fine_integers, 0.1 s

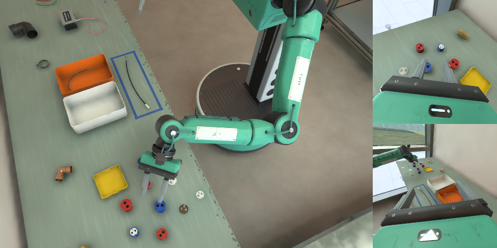R 590 -75 263, 53 81 -26, 84 -47 26, 110. L 735 552 78, 53 57 -63, 74 -67 1, 43. Camera 746 833 933, -20 -47 -86, -91 41 0
59050,-7506,26328,-17834,-12946,-15791,11000,73520,55203,7779,-23421,-10402,-11235,4312

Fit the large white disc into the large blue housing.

59070,-7498,26301,-17831,-12941,-15802,11000,69220,52307,7131,-22592,-11495,-10831,4312
